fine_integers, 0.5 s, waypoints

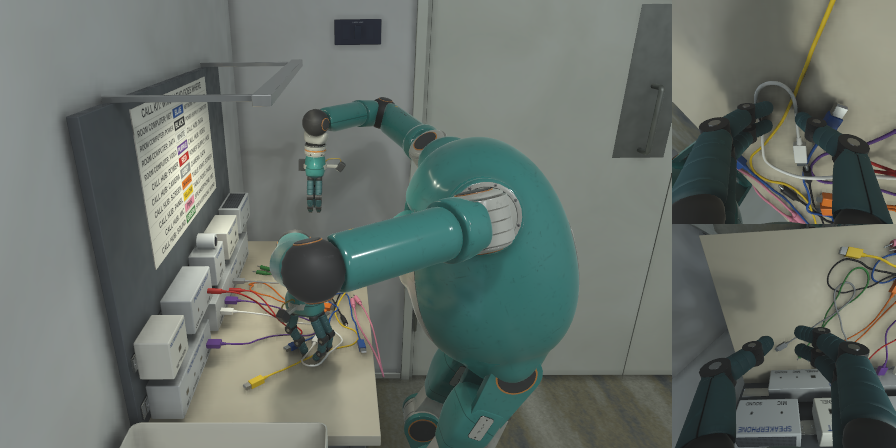R 361 -313 183, 4 0 -100, 0 100 0, 23, tips 0 -20 146, 12 19 146, -12 19 147. L 352 143 20, -12 8 -99, 82 -55 -14, 24, tips 0 21 146, 12 -20 147, -12 -20 147. Base. Camera 284 1058 682, 1 -93 -38, -100 -1 -1
36123,-31268,18307,-36,31056,-66,2259,0,-2027,14560,1152,1934,14612,-1151,1949,14664,35208,14332,1996,-26568,-14199,951,2411,0,2108,14555,1151,-1989,14674,-1151,-2038,14694,0,0,0

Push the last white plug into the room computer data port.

36161,-31298,18305,-33,31003,68,2245,0,-2055,14569,1152,1857,14601,-1151,1941,14659,33820,12975,3755,-25991,-16284,831,2294,0,2003,14553,1151,-1978,14679,-1151,-2123,14700,-48,-2,0
